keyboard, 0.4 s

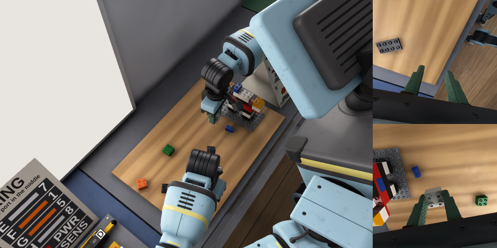R 47 885 616, -1 100 0, -52 -1 -85, 31. L 3 907 342, 1 100 0, 88 -1 -47, 42. Base. Camera 1741, -5 83 55, 100 6 0

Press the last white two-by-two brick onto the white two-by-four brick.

R> d60 r53 w53 e4 x30
